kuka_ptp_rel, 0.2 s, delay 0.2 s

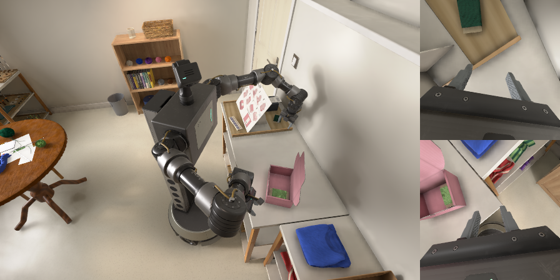R joints 103 33 -124 134 -59 -36 5, 466 -213 163, 43 10 -90, 0 -99 -11, 44. L joints 94 46 -125 68 -72 10 3, 518 538 101, -16 14 -98, 93 -32 -19, 75. Torso joints 775. Base. Camera 476 -693 1127, -29 63 -72, 93 37 -5

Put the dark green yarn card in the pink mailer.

R: PTP_REL {A1 -0.08, A2 0.18, A3 0.04, A4 -0.20, A5 0.16, A6 0.11, A7 -0.40}
L: PTP_REL {A1 -1.62, A2 4.06, A3 0.00, A4 -3.01, A5 2.77, A6 -0.98, A7 -1.16}
